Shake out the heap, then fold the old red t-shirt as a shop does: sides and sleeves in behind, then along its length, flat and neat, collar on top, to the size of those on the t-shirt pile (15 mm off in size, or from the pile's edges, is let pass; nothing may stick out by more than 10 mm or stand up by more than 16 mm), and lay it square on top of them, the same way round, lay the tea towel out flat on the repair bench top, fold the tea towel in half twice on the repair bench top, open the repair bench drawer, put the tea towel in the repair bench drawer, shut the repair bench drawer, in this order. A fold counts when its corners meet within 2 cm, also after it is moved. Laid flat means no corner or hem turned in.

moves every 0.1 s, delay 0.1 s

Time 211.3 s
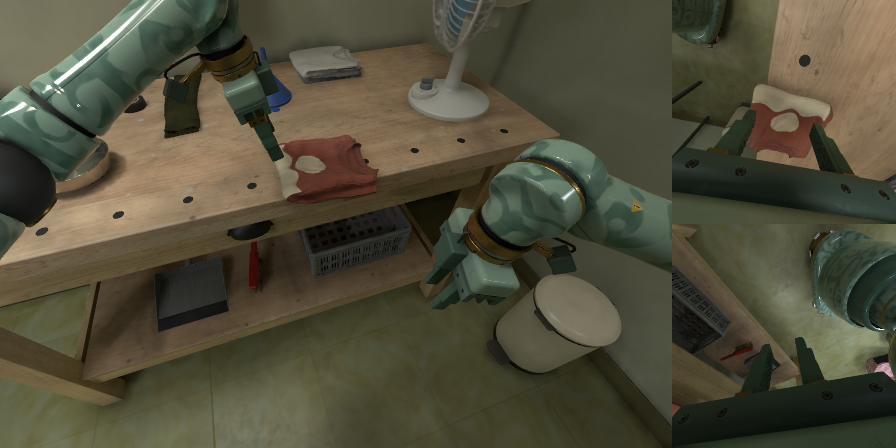C550 R534601302476597500500500400030e613564277 L471576358523597508469500595069e415548302 E500550

R493499497500496504500
R489498496500493506500e500501499
R485497494500491508500e501499499
R481495492501489511500e501501498
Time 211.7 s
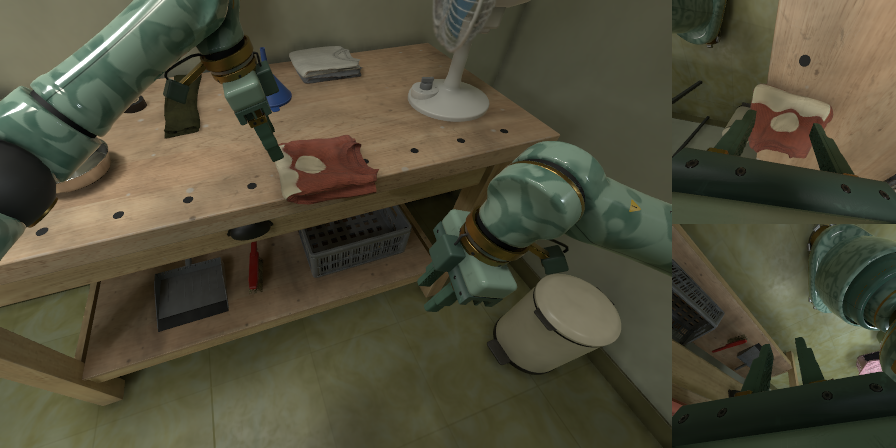C550 R530601301470595498508500400030e613565277 L471576358523597507469500595069e415548302 E500550

R477493491501487515500e501503497
R473490489501486518500e501503497
R469486487501486520500e500503498
R466480486502486523500e500504498
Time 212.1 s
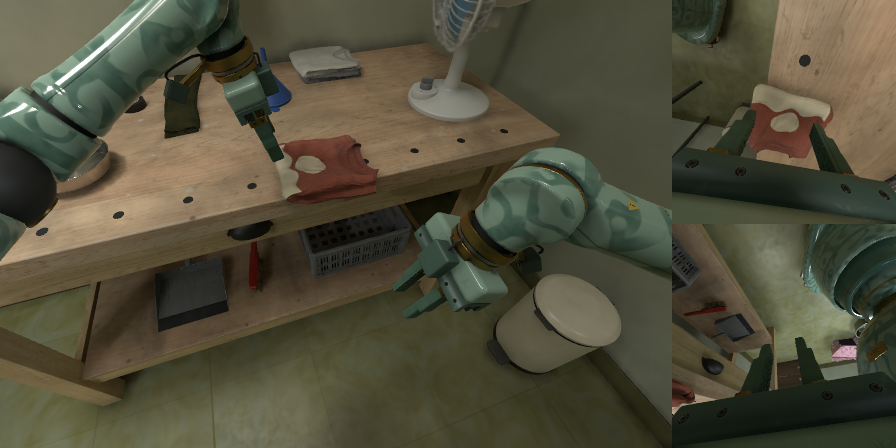C550 R520597296450586491527506404030e613566276 L471576358523597507469500595069e415548302 E500550

R464474486503487527500e500505497
R464469488503489529500e501505496
R466462491503492531500e501505496
R468456495504496533500e501505495
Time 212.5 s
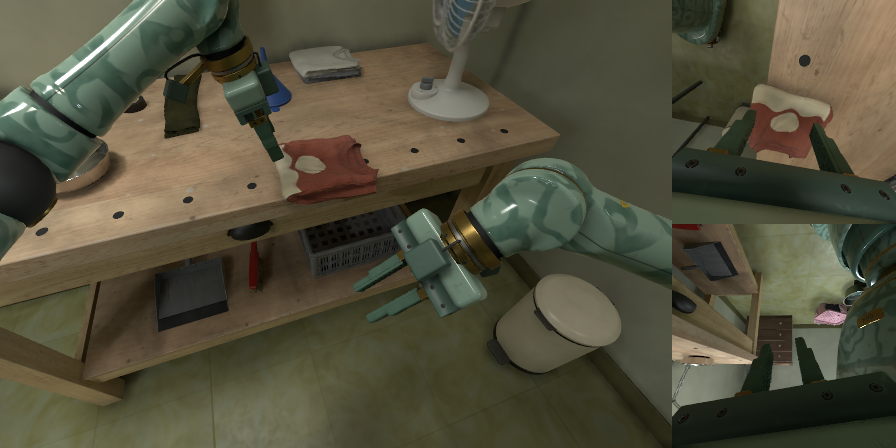C550 R504586291423562482539523411030e613567275 L471576358523597507469500595069e415548302 E500550

R472451501504500534500e501506495
R477448508504505534500e501506495
R484448517503511534500e501507494
R492450526503516532500e501507494
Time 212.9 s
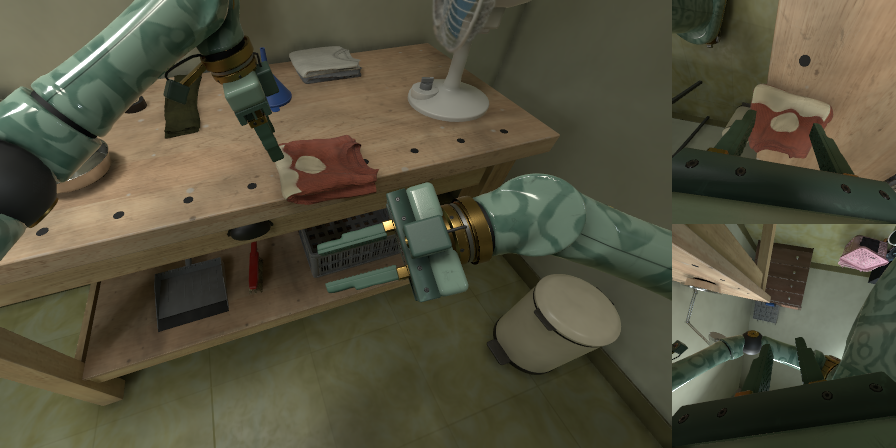C550 R493564292403519487520543412030e613569274 L471576358523597507469500595069e415548302 E500550

R500456535502520528500e500507495
R506462543504524523500e498507497
R509470550509529517500e495508500
R511481552513533510500e492508503
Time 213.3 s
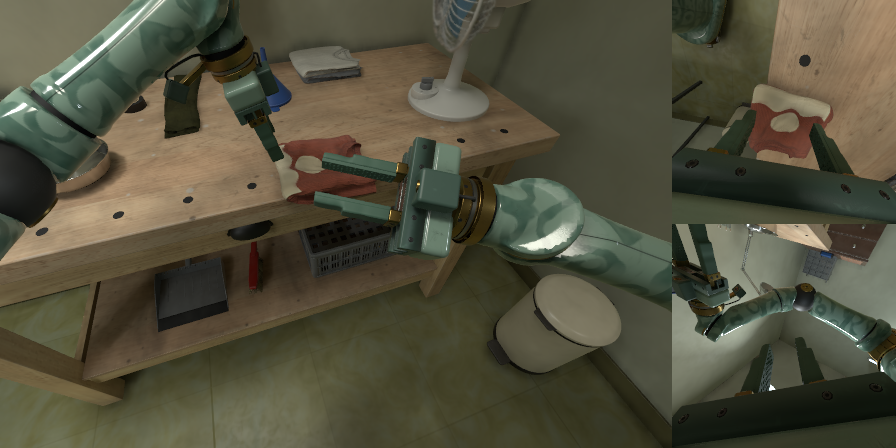C550 R493546309403481517475548416030e613571273 L471576358523597507469500595069e415548302 E500550

R514494553512535501500e491508504
R517509552508535492500e491508505
R519521547505533485500e492507505
R520530540502529479500e492506504
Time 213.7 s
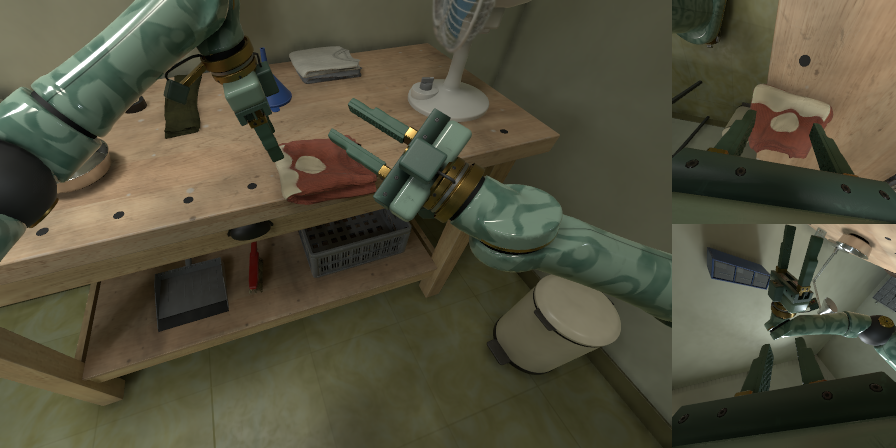C550 R500546331422476558442561446030e610574274 L471576358523597507469500595069e415548302 E500550

R519536532500525474500e492505504
R518541523498521471500e492505505
R517543516496516469500e492504504
R515543509494511468500e492504504
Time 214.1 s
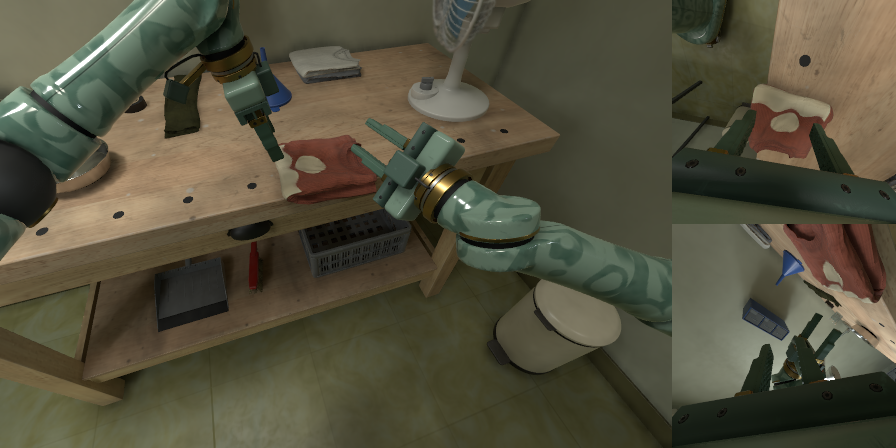C550 R508562344443503582454582465030e607576276 L471576358523597507469500595069e415548302 E500550

R514540503493507469500e493503504
R513536499494503471500e494503504
R511531497494500474500e495503503
R509526495494499477500e495502503
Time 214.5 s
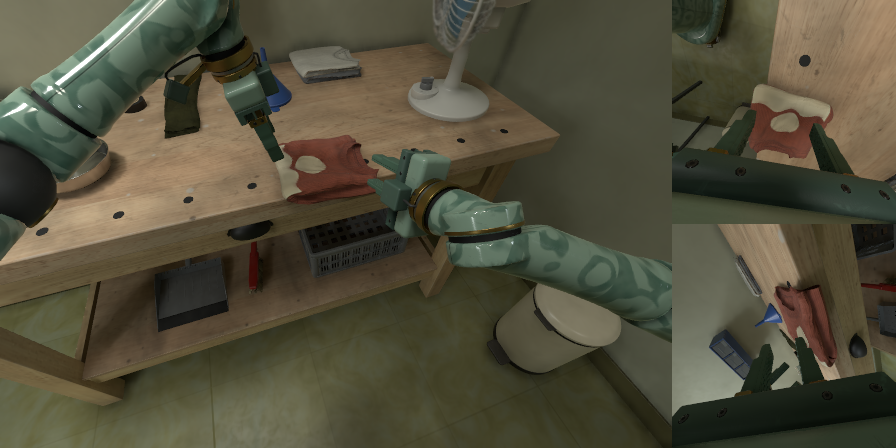C550 R513579346458532585491591460030e604578277 L471576358523597507469500595069e415548302 E500550

R508520494495498481500e496501502
R506515494496498486500e497501502
R504511496497498490500e497501501
R502506497498499494500
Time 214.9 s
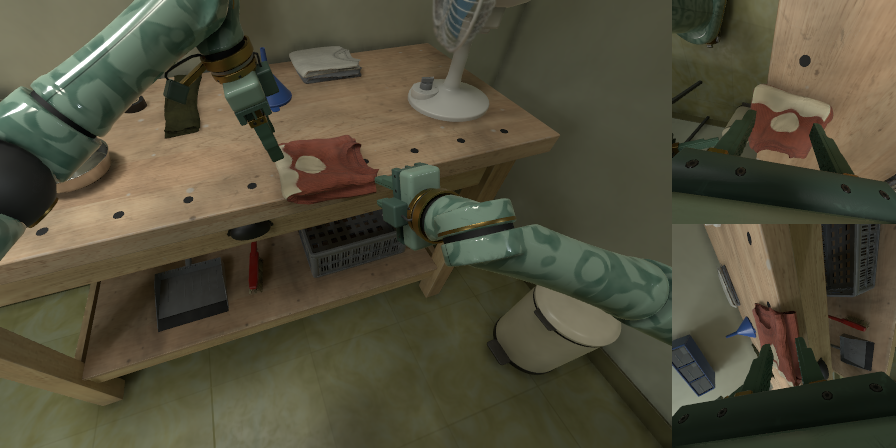C550 R516587344466548581515588454030e603578278 L471576358523597507469500595069e415548302 E500550

hold
hold
hold
R500499500500500500503 L501500497503500502500
